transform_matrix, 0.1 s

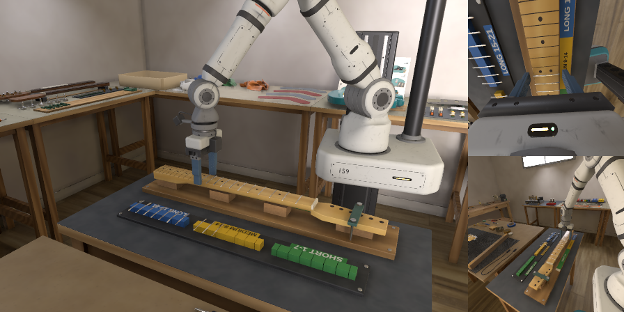R 370 -397 71, 0 0 -100, -99 13 0, 66. Base. Camera 1168 -18 456, -88 -32 -35, -35 94 0
matrix: -0.134 -0.991 0.002 0.370 -0.991 0.134 -0.004 -0.397 0.004 -0.003 -1.000 0.071; gripper: 0.066
base: 0.000 0.000 0.000

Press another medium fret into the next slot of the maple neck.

matrix: -0.134 -0.991 0.002 0.380 -0.991 0.134 -0.005 -0.391 0.004 -0.003 -1.000 0.089
